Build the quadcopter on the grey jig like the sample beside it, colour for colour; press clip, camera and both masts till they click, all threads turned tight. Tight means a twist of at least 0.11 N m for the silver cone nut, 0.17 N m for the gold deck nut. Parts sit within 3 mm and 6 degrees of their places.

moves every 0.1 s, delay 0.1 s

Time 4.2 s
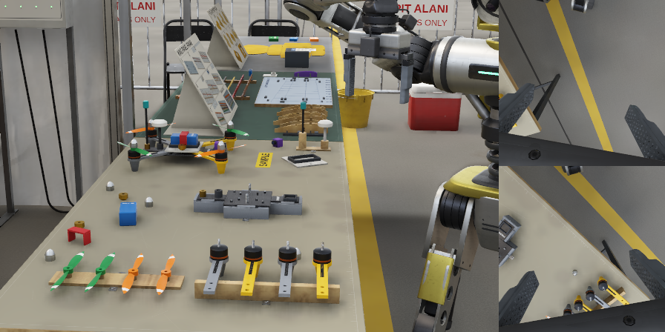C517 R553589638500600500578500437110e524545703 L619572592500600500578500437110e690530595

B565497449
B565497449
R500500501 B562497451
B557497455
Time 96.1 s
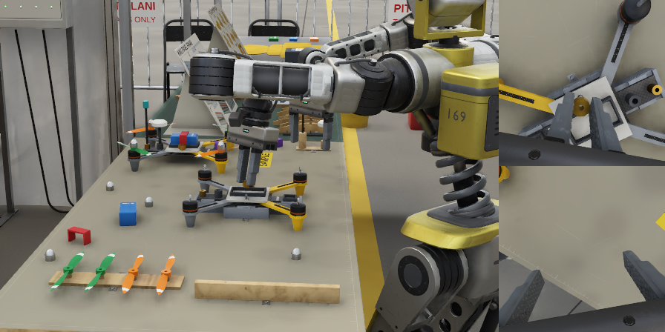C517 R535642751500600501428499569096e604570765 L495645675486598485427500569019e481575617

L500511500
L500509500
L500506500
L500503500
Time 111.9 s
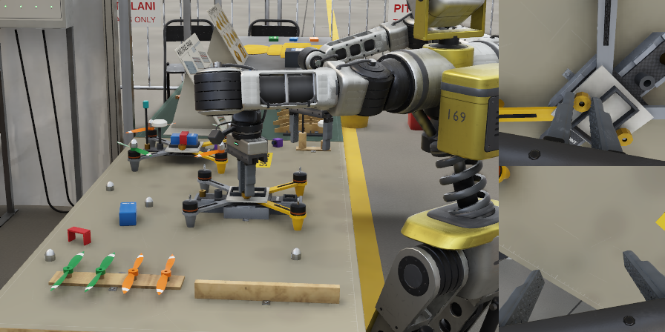C517 R535642751500600501428499569096e604570765 L496650676500600500465500594019e484579607

L500500500500561500500
L500500500500561500500
L500500500500561500500e500498501
L500500500500560500500
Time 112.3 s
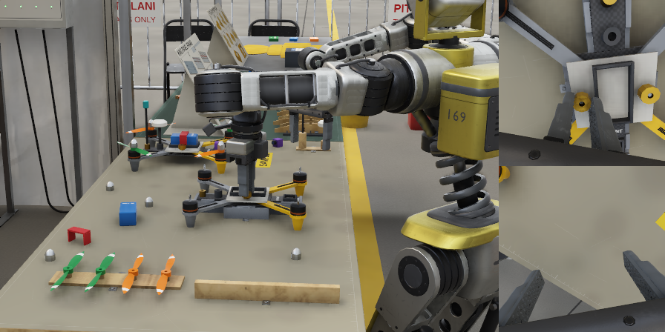C517 R535642751500600501428499569096e604570765 L496650676500600500560500580019e484579607

L500501500500560500500
L500501500500561500500
Re501500500 L500501499500561500500e500498501
L500501499500561500500
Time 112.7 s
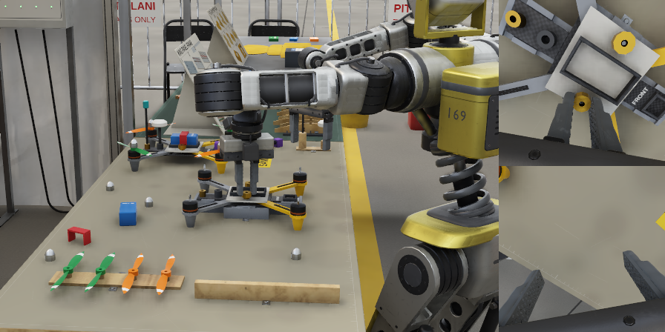C517 R535642751500600501428499569096e604570765 L496650676500600500599500514019e484579607

L500501500499561500500
L500501500499560500500
L500501500500560500500
L500501500500561499500
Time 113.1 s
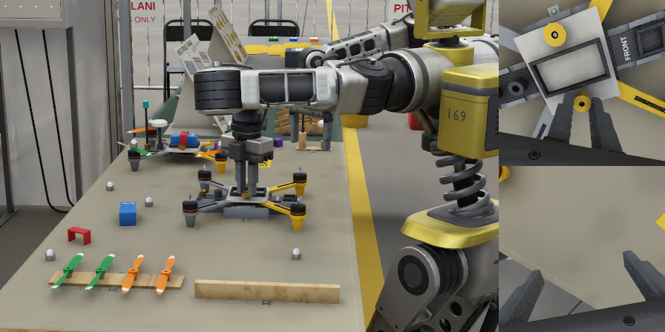C517 R535642751499600501428499569096e604570764 L496650676500600500574500432019e484579607

L500501500500561499500e501496500
L500501500500561500500
L500501500500561500500
L500501500500560500500
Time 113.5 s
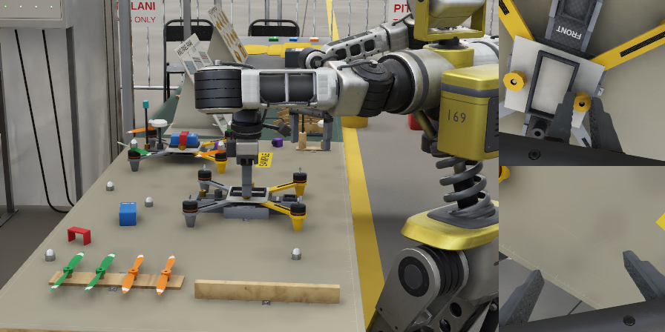C517 R535642751499600501428499569096e604570764 L496650676500600500481500402019e484578607

L500501500500560500500
L500501500500561500500
L500501500500561500500e500497501
L500501500500558500500
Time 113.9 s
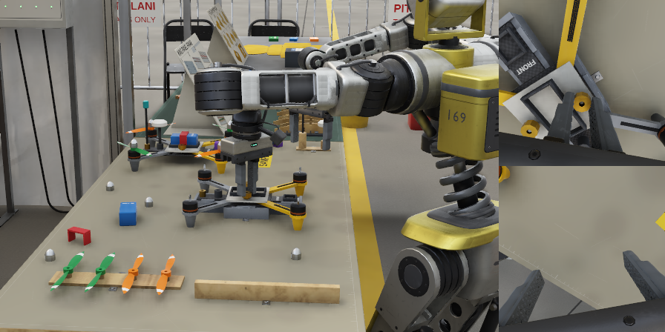C517 R535642751499600501428499569096e604570764 L496650676500600500418500443019e484579607

L500501500500553500500
L500501500500533500500
L500501500499512500500
hold
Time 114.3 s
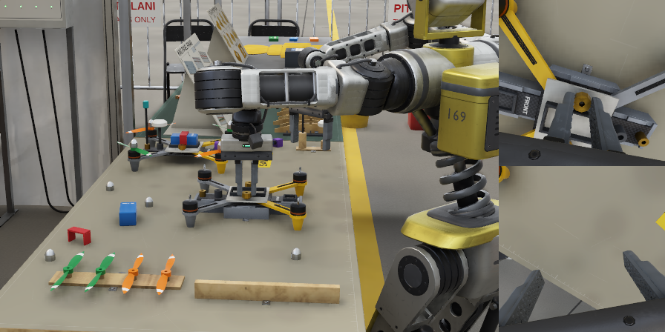C517 R535642751500600501428499569096e604570765 L496650676500600500400500501019e484578607

L500501500500500500500
hold
L500501500500500500510
hold
hold
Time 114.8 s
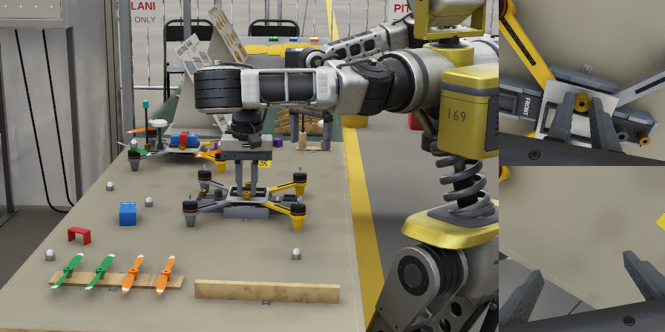C517 R535642751500600501428499569096e604570764 L496650676500600500400500502029e484578607

hold
L500499500500496500500
L500499500500478500500
L500500500500459500500
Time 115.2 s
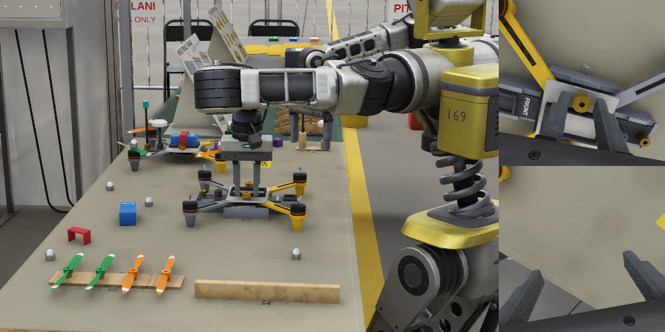C517 R535642751500600501428499569096e604570764 L496650676500600500400500496029e484578607

L500500500500447500500
L500500500500441500500e500499499
L500500500500439500500
L500500500500440500500
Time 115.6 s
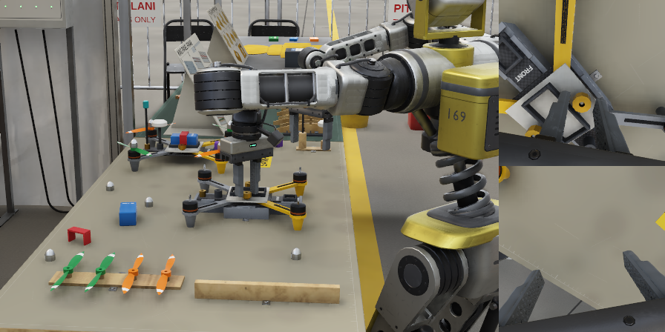C517 R535642751500600501428499569096e604570765 L496650676500600500433500426029e484578607

L500500500500440500500
L500500500500439500500e501498500
L500500500500439501500
L500499500500440501500
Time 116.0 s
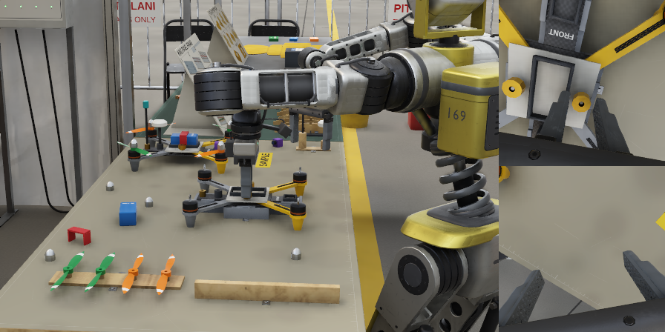C517 R535642751500600501428499569096e604570764 L496650676500600500505500400029e484578607

L500500500500440500500
L500500500500439500500
L500500500500439500500
L500500500500439500500e500499499
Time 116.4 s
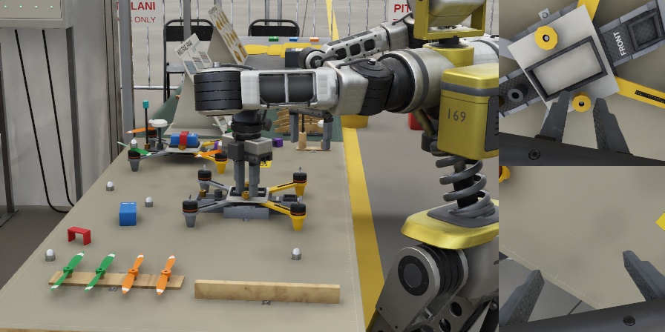C517 R535642751499600501428499569096e604570764 L496650676500600500581500441029e484579607

L500500500500439500500
L500500500500440500500
L500500500500440500500
Re501500500 L500500500500439500500e500498501
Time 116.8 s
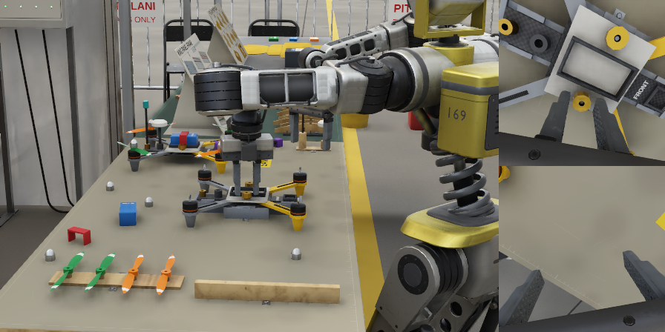C517 R535642751500600501428499569096e604570765 L496650676500600500597500526029e484579607

L500500500500439500500
L500499500500440501500
L500500500499440500500
L500500500500440500500
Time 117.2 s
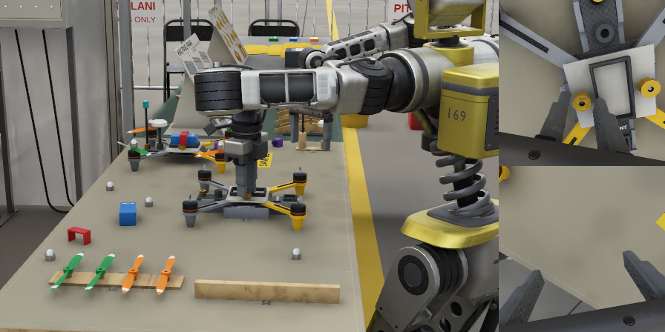C517 R535642751500600501428499569096e604570764 L496650676500600500540500591029e484579607

L500500500500443500500
Re500501500 L500500500500450500471e500497501
L500500500500469500500
L500500500500488500500
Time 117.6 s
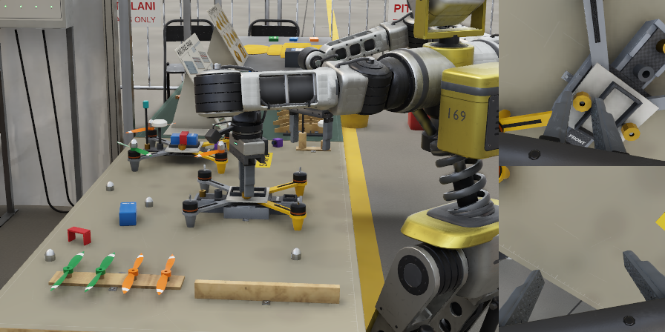C517 R535642751499600501428499569096e604570764 L496650676500600500461500592021e484579607

hold
L500500500500504500500
L500500500500522500500
L500500500500541500500
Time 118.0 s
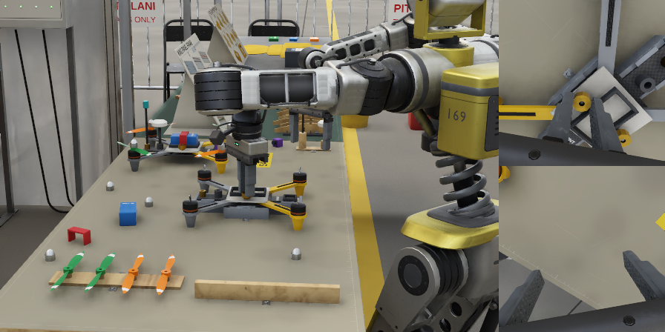C517 R535642751499600501428499569096e604570765 L496650676500600500456500590021e484579607

L500500500500553500500
L500500500500558500500
L500500500500560500500
L500500500500561500500e500498501
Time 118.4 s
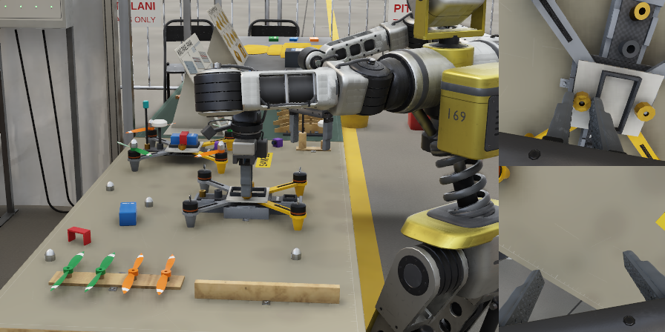C517 R535642751500600501428499569096e604570765 L496650676500600500533500595021e484579607

L500500500500561500500
L500500500500561500500
L500500500500561500500
L500500500500560500500
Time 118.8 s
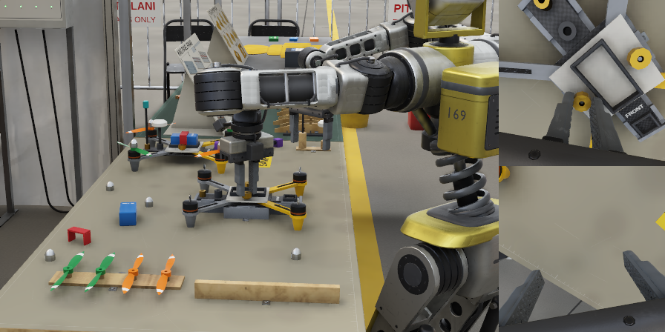C517 R535642751500600501428499569096e604570765 L496650676500600500590500544021e484579607

Re501500500 L500500500500560500500e500497501
L500500500500561500500
L500500500500561500500
L500500500500561500500
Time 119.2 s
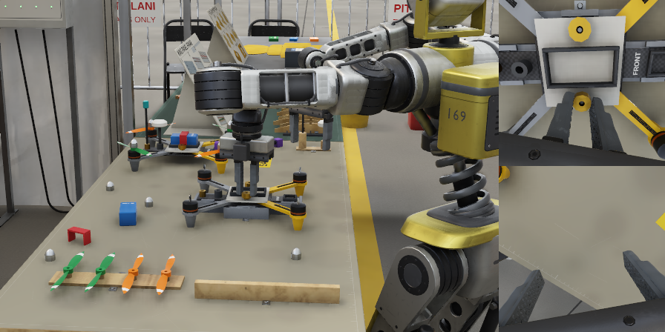C517 R535642751500600501428499569096e604570764 L496650676500600500585500448021e484579607

L500500500500561500500
L500500500499560500500e500496502
L500500500499560500500
L500500500499561499500
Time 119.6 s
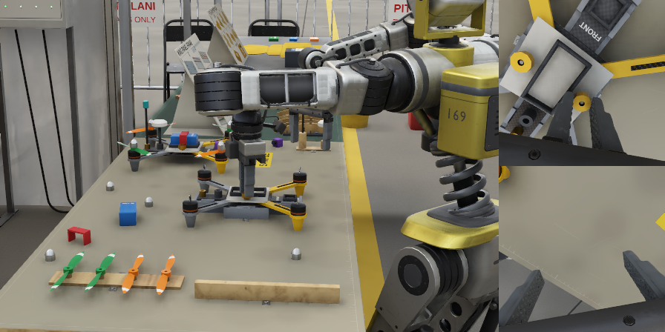C517 R535642751500600501428499569096e604570764 L496650676500600500524500403021e484578607

L500500500499561499500
L500500500500561500500
L500500500500561500500
L500500500500560500500e500497501
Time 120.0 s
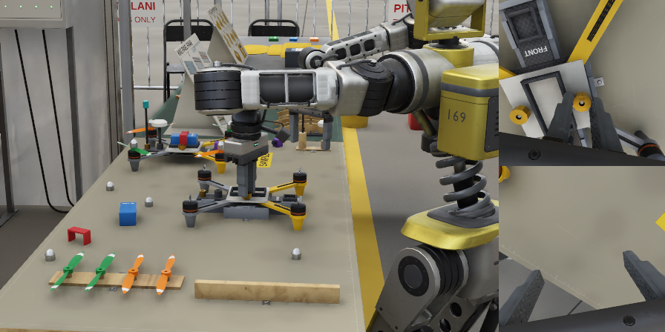C517 R535642751499600501428499569096e604570764 L496650676500600500430500428021e484579607

L500500500500557500500
L500500500500550500500
L500500500500531500500
hold
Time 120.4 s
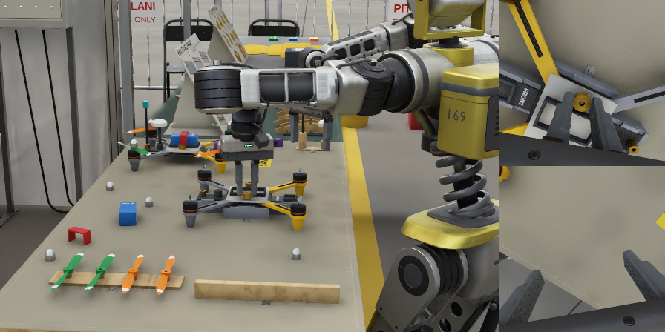C517 R535642751500600501428499569096e604570764 L496650676500600500400500497021e484578607

hold
hold
L500500500500500500510
L500500500500500500508
